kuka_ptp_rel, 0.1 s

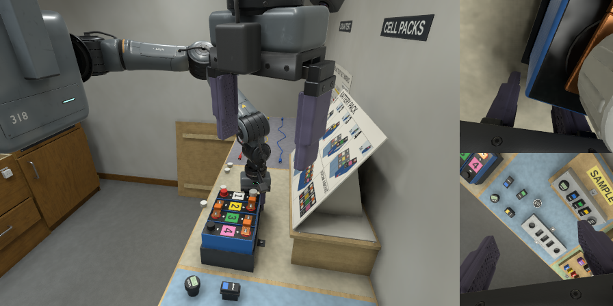R joints 134 12 -139 62 -78 56 -110, 603 -217 453, 2 6 -100, 85 -53 -1, 94. L joints 89 22 -128 72 -52 10 -116, 557 209 18, 0 0 -100, -99 -17 0, 38. Torso joints 773. Base. Camera 621 -468 563, -19 87 -45, 98 20 -2

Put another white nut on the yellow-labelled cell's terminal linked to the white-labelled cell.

L: PTP_REL {A1 -0.05, A2 -0.05, A3 -0.01, A4 -0.09, A5 -0.02, A6 0.06, A7 -0.01}
L: GRIP(17.4)
